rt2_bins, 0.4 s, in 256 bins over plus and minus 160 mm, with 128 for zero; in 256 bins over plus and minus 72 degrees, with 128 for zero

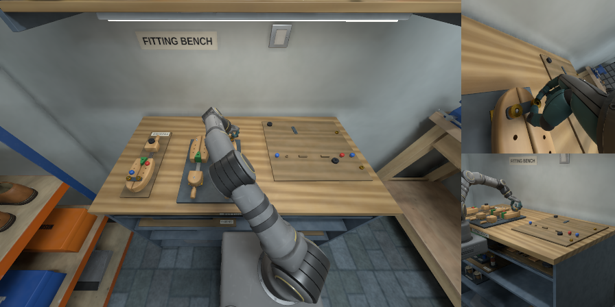R 590 152 61, 0 0 -100, 58 -81 0, 6, tips 14 25 91, 15 50 92, 5 37 53. Base. Head 0 49. Camera 18 160 622, 65 0 -76, 0 -100 0

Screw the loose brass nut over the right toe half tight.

0 128 128 128 128 129 124 255 128 128 128 128 128 128 128 128 128 128 128 128 128 128
